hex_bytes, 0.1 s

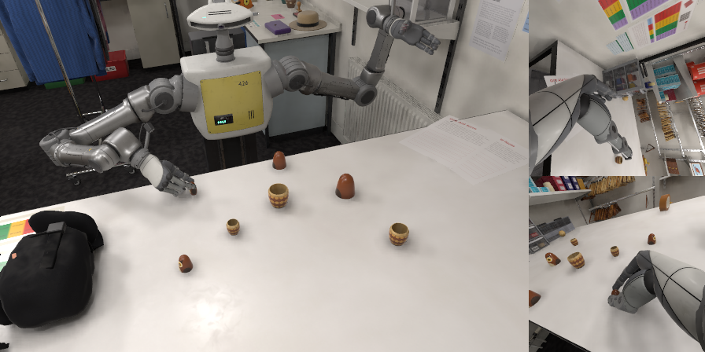R -258 721 931, 73 64 24, 31 0 -95, 4, tips 16 35 134, 17 63 135, 7 47 80, -11 44 71. L 480 444 1300, -12 -9 -99, -91 -39 15, 104, tips 9 10 133, 25 -112 135, 6 -113 135, -11 -113 131. Base. Camera 1715, -3 60 80, 100 5 0

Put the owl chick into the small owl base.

82C7FF7D8800800800FF58008008008008008008008008008008007ED800800800800800800000800800800800800800800800800800800800800800800
